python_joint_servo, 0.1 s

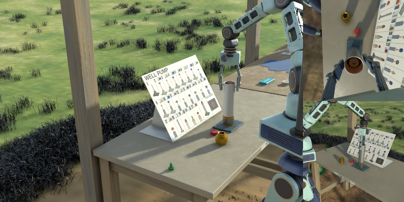R joints 33 36 34 95 -23 57 -123, 540 -73 1022, -1 1 -100, 74 67 0, 71. Torso joints 423. Base. Camera -872 1195 1656, 81 -46 -35, -51 -86 -4
arm.servo_j([0.578, 0.632, 0.596, 1.659, -0.394, 0.990, -2.155])
arm.gripper.move(0.071)
torso.move(0.423)
base.move(0.000, 0.000, 0.000)

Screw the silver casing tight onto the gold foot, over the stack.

arm.servo_j([0.607, 0.646, 0.636, 1.655, -0.419, 0.999, -2.314])
